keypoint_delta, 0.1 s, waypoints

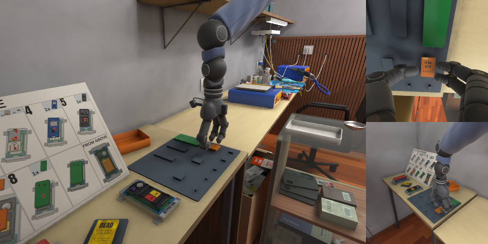R 95 343 647, 0 100 1, 57 -1 82, 35, tips 0 -30 159, 15 28 160, -15 28 160. Camera 1150, -1 37 93, 100 2 0

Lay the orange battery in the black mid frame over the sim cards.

R502506501503500503498500496t500500501i500500500m500500500
